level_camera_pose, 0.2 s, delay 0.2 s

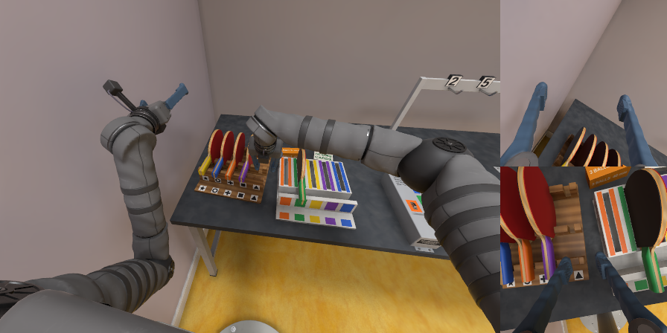R 56 496 508, 7 93 36, 98 0 -19, 42. L -266 264 572, -6 8 99, 94 -34 9, 124. Camera 1430, 0 70 71, 100 0 0
R514624377507593536598500481042 L434566393494508599594466509124

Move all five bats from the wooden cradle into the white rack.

R495627386508593536597500477042
